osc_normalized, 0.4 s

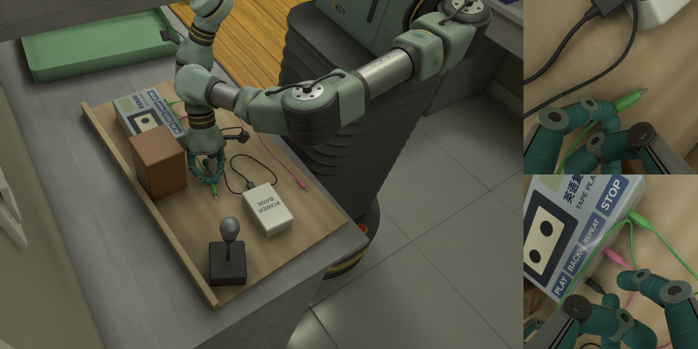R 475 -151 886, 34 1 -94, -94 -4 -34, 23, tips 0 28 102, 14 7 146, -14 8 146. L 517 76 804, 5 39 -92, 12 91 39, 12, tips 0 -28 102, 7 -1 143, -5 -3 142. Base. Camera 786 586 1578, -39 -48 -79, -84 53 10

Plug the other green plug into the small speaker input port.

[-0.003, 0.000, 0.008, 0.000, 0.000, 0.000, 0.67, 0.000, 0.000, 0.000, 0.000, 0.000, 0.000, 0.000, 0.000, 0.000, -0.008, -0.026, 0.097, -0.007, 0.013, -0.083, 1.00, 0.000, 0.000, 0.000, 0.008, 0.003, 0.003, 0.000, 0.000, 0.000, 0.000, 0.000, 0.000]
